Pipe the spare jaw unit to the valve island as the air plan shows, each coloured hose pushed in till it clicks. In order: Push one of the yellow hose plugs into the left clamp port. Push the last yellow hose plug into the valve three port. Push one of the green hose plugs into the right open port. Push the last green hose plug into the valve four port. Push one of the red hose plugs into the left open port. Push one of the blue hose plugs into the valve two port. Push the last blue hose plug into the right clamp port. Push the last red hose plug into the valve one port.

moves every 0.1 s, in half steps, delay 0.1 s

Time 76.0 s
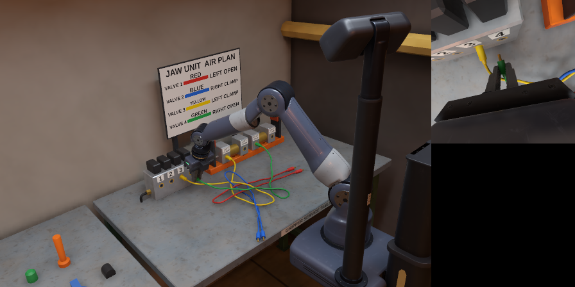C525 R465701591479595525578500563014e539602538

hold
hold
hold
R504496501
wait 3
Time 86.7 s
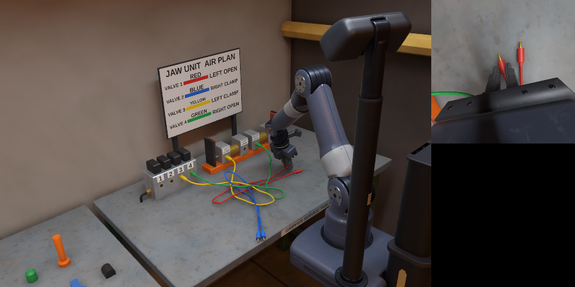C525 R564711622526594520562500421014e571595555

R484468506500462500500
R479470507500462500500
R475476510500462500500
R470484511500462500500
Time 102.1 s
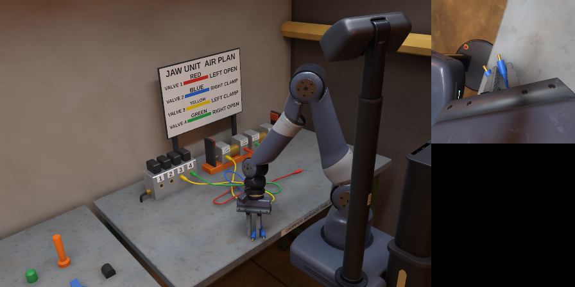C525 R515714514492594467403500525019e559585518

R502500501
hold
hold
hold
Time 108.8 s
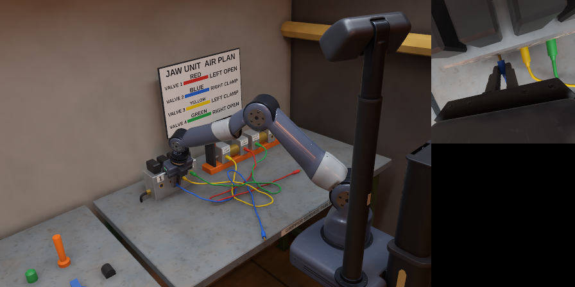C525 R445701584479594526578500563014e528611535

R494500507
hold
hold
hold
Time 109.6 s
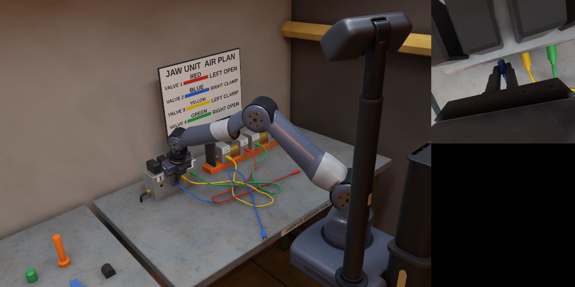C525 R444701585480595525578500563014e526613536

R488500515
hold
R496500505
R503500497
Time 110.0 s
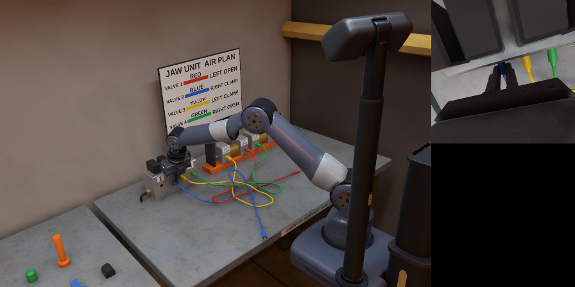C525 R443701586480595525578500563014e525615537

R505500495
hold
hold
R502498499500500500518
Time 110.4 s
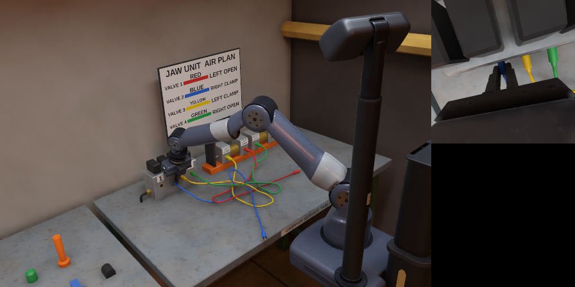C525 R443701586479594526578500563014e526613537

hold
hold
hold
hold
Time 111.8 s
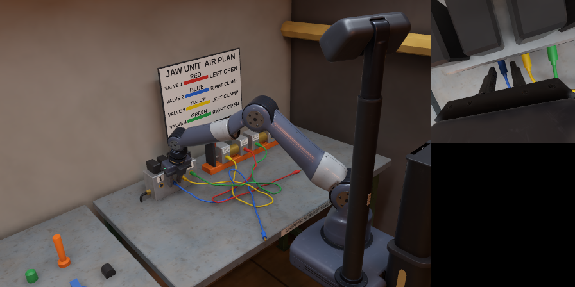C525 R443701585479594526578500563032e527613536

R515464483500490500500
R519458474500482500500
R528464466500472500500
R533476461500466500500
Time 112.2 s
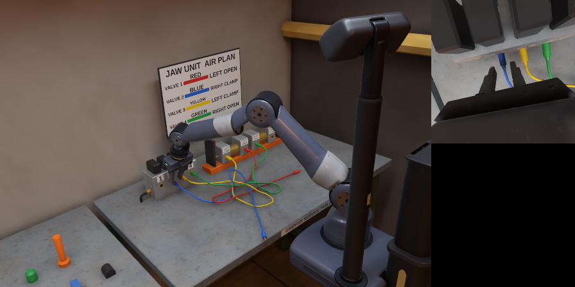C525 R446694582477594525573500568032e531607534

R537488462500464500500
R539494463498464499500
R543498462498462499500
R543500462500464500500
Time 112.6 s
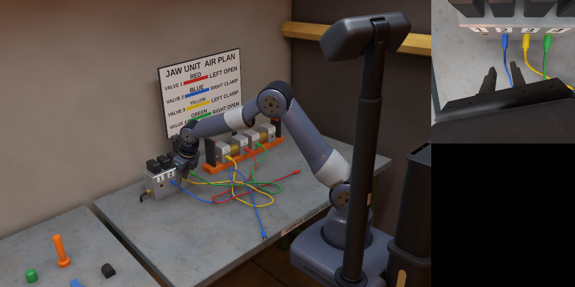C525 R453691574471594517552500585032e539599531

R545500463500464500500
R545500463498462499500
R545502463498462499500
R545502463500462500500
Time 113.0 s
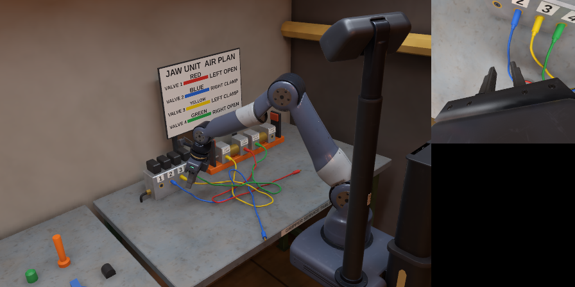C525 R462691566468594509526500596032e547593528

R545502463499462502500
R543500462499462502500
R545502463498462499500
R545502463499464498500
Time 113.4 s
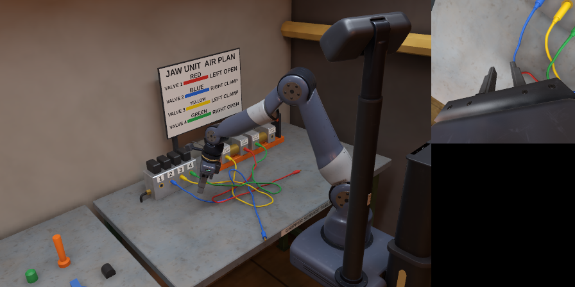C525 R473692556466594498494500600032e555588525

R545502463500462500500
R545502463500462500500
R547502463500462500500
R545502463498462499500
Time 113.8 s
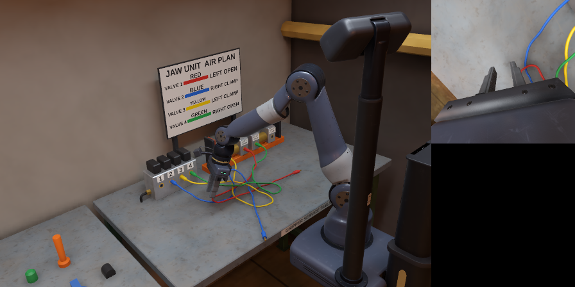C525 R481693549468594489469500595032e559586523

R547502463498462499500
R547500463500464500500
R545500463500464500500
R545502464500462500500
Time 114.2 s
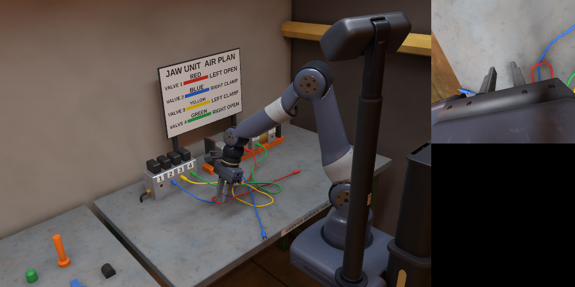C525 R491693540472594480444500583032e564583521

R547504465500462500500
R547502463498462499500
R547502463498464499500
R547502463500462500500
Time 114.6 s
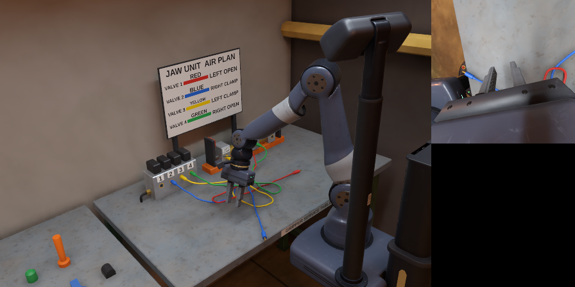C525 R501694532479594473422500563032e568582518

R547502465500462500500
R547502465500462500500
R547504465500464500500
R546506467500464500500
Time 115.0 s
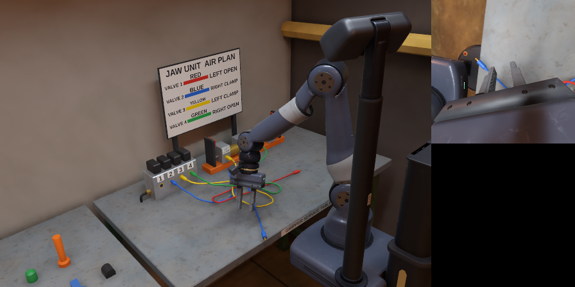C525 R511695524487594468408500538032e573580516

R546512467498462499500
R544518468498462499500
R541522472500464500500
R538520475500468500500
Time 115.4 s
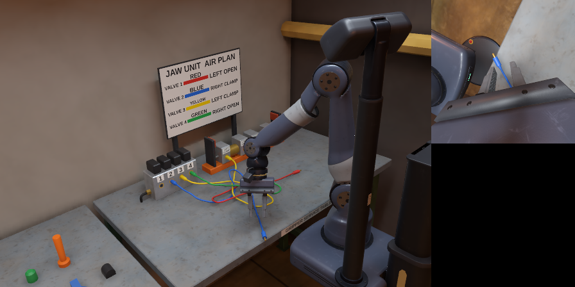C525 R521698517496594466401500511032e574580514

R530514481500476500500
R520508489500484500500
R510504494
hold
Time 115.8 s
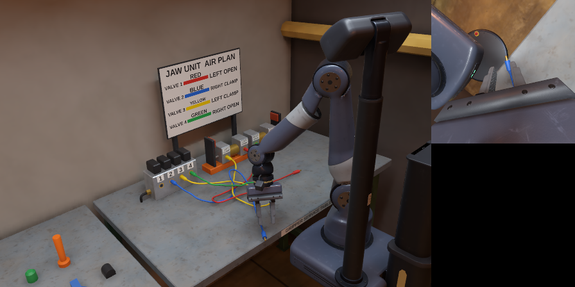C525 R527701513503594466400500492032e574580513

hold
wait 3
R499500502
hold
R500500500
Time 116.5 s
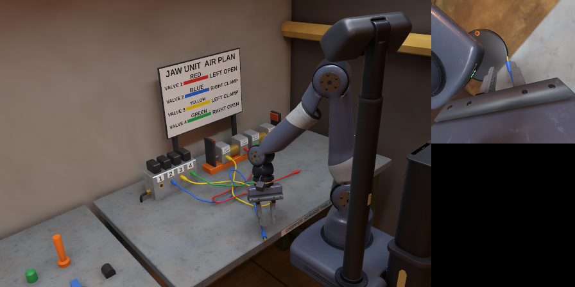C525 R527701512503594466400500491032e574580513

R500500500
hold
R499502502500500500496
R495514503500502500500
R490530506500504500500
R487540509500504500500
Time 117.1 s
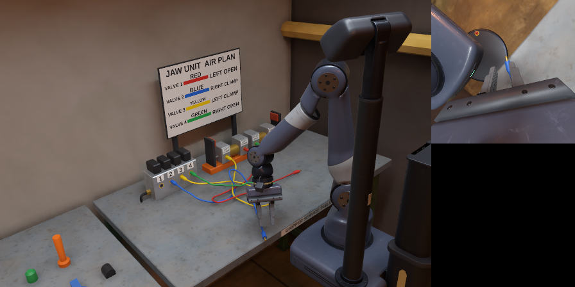C525 R526703513503594466400500492028e572580514

R490542508
R495536505500502500500
R499528502
R502516501
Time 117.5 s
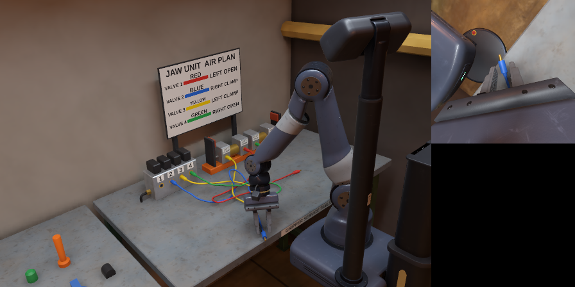C525 R524712514502594466400500494028e561584519

R502508501
R502504501
hold
hold
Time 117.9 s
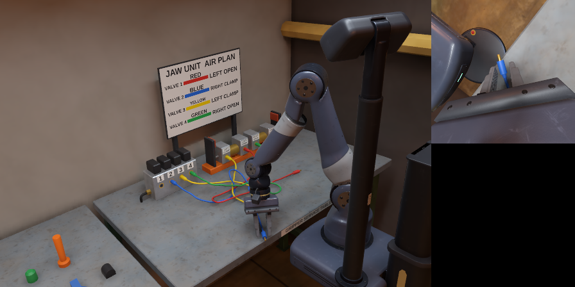C525 R524714514502594466400500494028e560584519

R502502501500500500472
hold
hold
hold
hold
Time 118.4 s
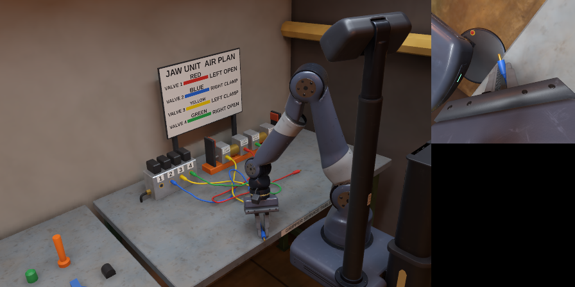C525 R523714514502594465400500495014e560585519

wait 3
R505494503501502498500
R508486508501508498500
R512470516500516500500
R518458524500522500500
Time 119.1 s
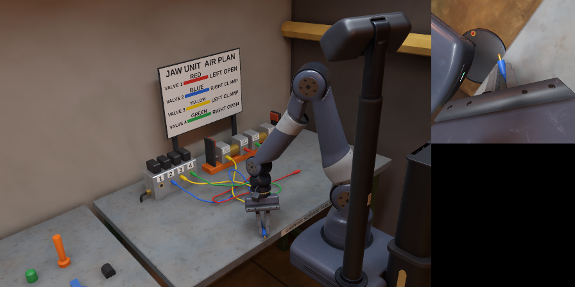C525 R524712515501594465400501499014e562584519

R524448533500528500500
R528442541500532500500
R531438546500534500500
R531438548500534500500
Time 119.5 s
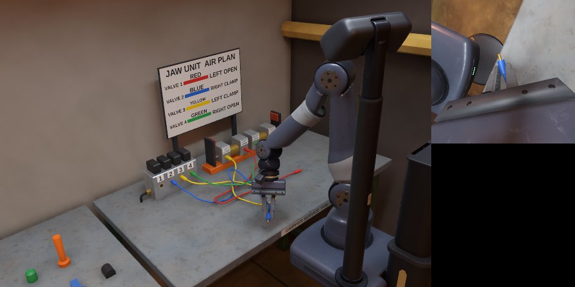C525 R530700523493594466402500521014e577579515

R533438548500536500500
R532438550501536498500
R531444554501536498500
R530454558501536498500
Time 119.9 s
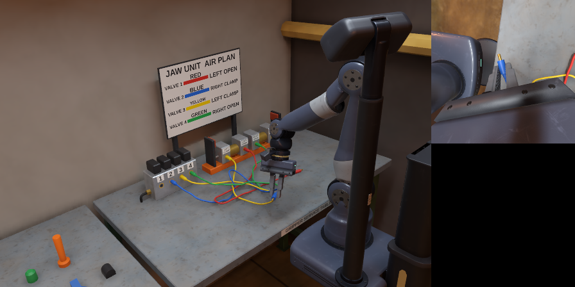C525 R538685536483594470413500550014e593578504

R531468569500536500500
R531482577500536500500
R529490583501536498500
R529496583501536498500
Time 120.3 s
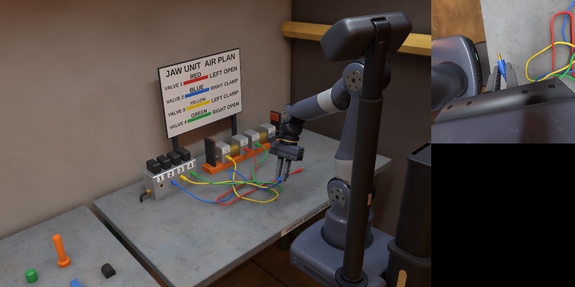C525 R544680549475594475428500570014e594578503

R529498584502536499500
R530496587502536499500
R531496585500536500500
R531498585500538500500
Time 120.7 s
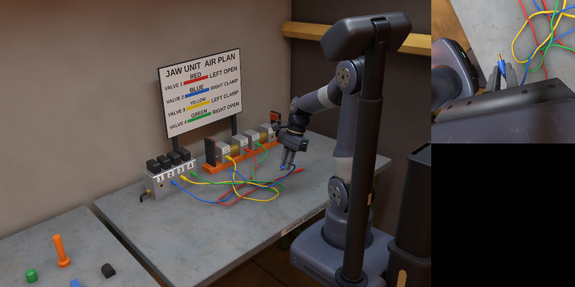C525 R551679568470594482450500586014e591578509

R531498585501538498500
R530498587502536499500
R526502588502536501500
R520506588500538500500
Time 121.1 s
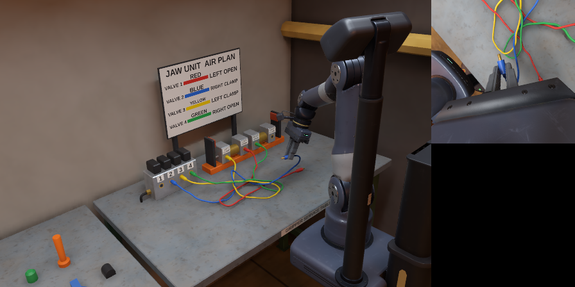C525 R558678586466594491475500597014e589579519

R513510589501538498500
R507514589502536499500
R505516590502538499500
R505516590502538501500
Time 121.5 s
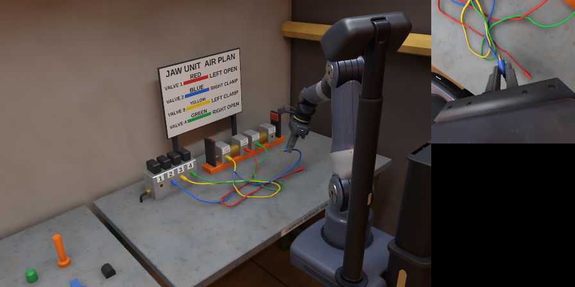C525 R560681606465594501504501600014e589582532

R505516588502536501500
R507516589500536500500
R506516591501538498500
R506518591502538499500
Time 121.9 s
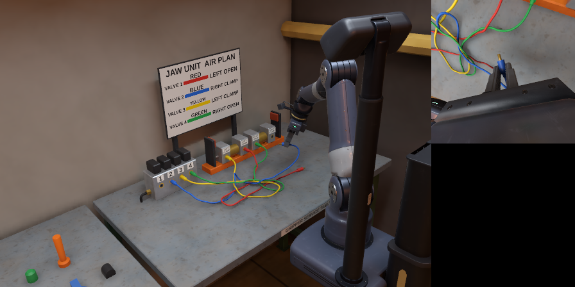C525 R561685626467594510531501595014e588587545

R505516588502536501500
R506516586502536501500
R507516589502538501500
R507516589502536499500
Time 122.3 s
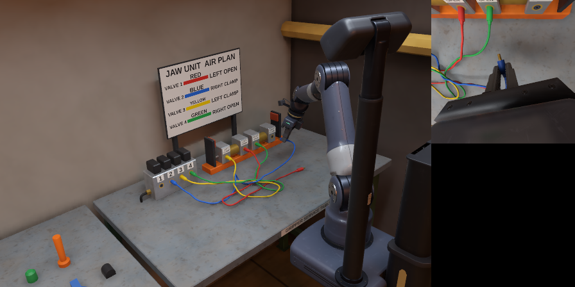C525 R563689646471594519557501582014e587594558

R504520578501532498500
R498526568500528500500
R493534550502520501500
R488538536502514501500
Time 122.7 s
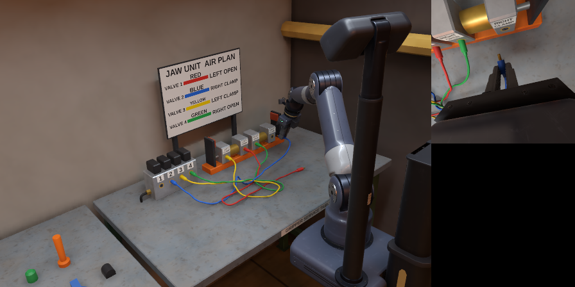C525 R563694662477594525574501567014e585604569

R488528520502508501500
R491518510502504499500
R497508503
R500502500500500500500
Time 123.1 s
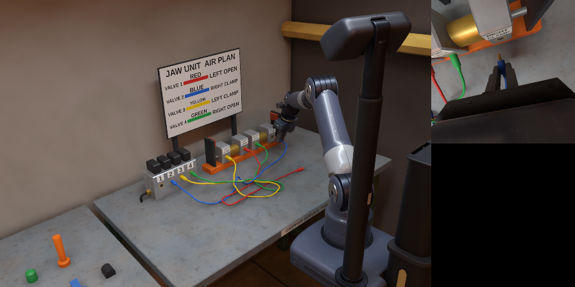C525 R560700667478594527578500563014e583609574

hold
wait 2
R501498496
hold
R501496496
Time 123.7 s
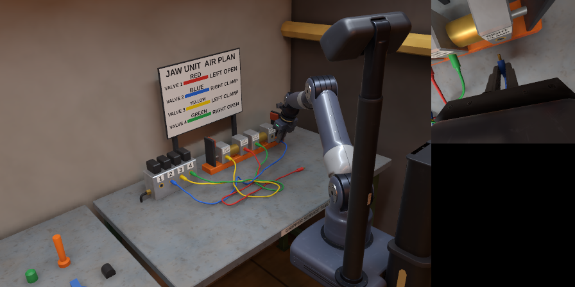C525 R561700666478594527578500563014e583609575

hold
hold
hold
R500500508
R499500518
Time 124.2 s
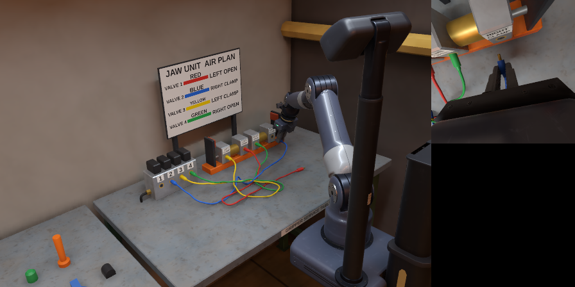C525 R561700666478594527578500563014e583609574

R500500523
R500500523
R497498518
R495498511
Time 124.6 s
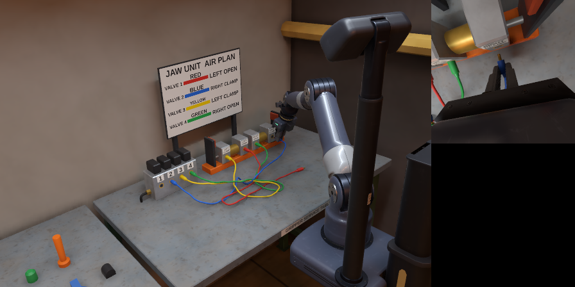C525 R560700671478594527578500563014e582613578

R492498508
R492498506
R494498509
R494498507
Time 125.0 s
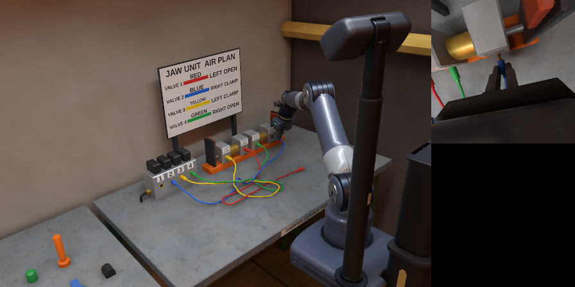C525 R559701673478594527578500563014e582615579

R495498505
hold
hold
R494498509
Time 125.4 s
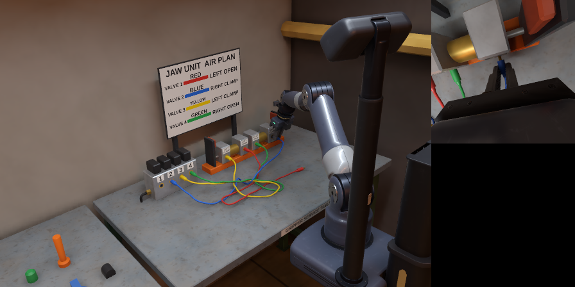C525 R558701674478594526578501563014e581616580

R488498515
R488498515
R485498517
R488498515
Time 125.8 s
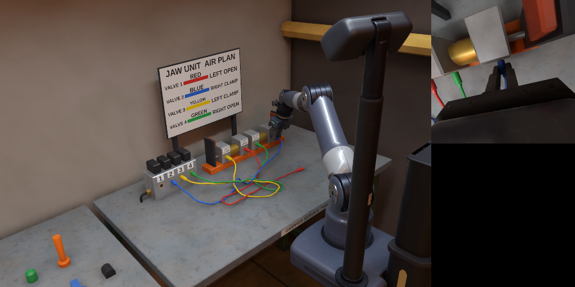C525 R557700676479594525578501563014e581618581

hold
R497498503
R505498495
R506498493
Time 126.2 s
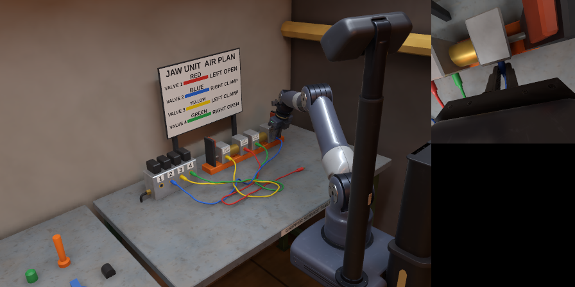C525 R557701676478594527578500563014e581618581

hold
hold
R504498495500500500518
R501498496
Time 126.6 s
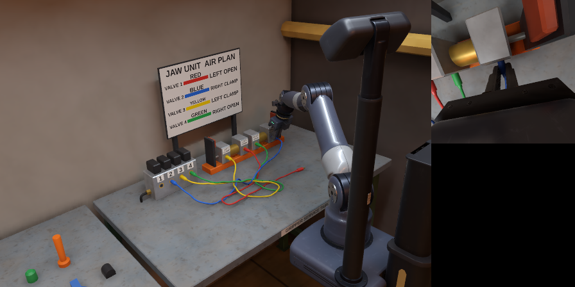C525 R557701676478594527578500562019e581617580

hold
hold
hold
hold
hold
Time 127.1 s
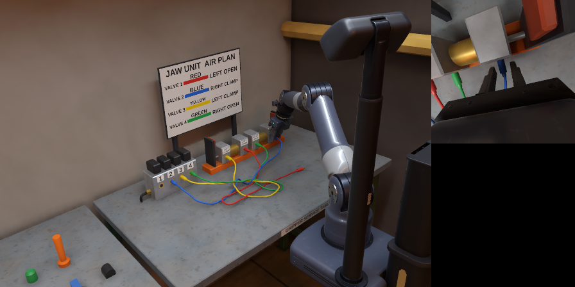C525 R557701676478594527578500563032e581617580

hold
R503486497
R506474491500502500500
R515464483500510500500
R521462477500518500500
R525468469500528500500
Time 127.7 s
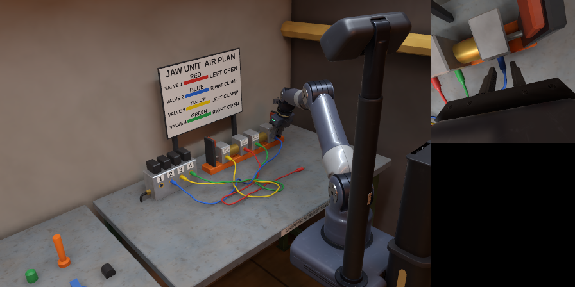C525 R559695673479594528581500558032e582612576

R526476466500534500500
R525486461501536498500
R522494458498536499500
R518500455498538499500
